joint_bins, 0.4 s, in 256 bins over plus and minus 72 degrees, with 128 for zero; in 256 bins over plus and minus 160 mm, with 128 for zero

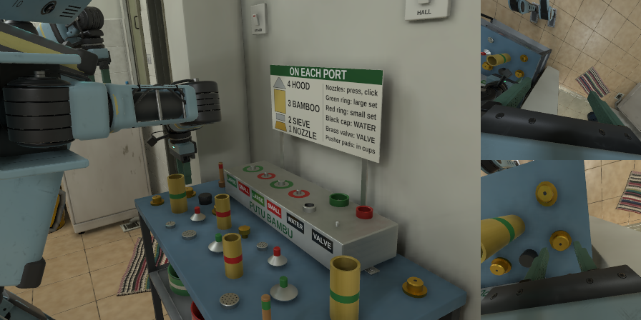R joints 109 -4 -101 70 -93 78 -92, 497 79 60, 0 0 -100, 24 97 0, 49. L joints 141 66 -85 124 -64 108 -117, 362 300 347, 0 1 -100, 0 100 1, 110. Torso joints 423. Base. Camera -90 -898 463, 61 73 -30, 75 -66 -7

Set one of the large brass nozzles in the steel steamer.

125 127 126 125 126 125 126 113 128 128 128 128 128 128 128 255 128 128 128 128
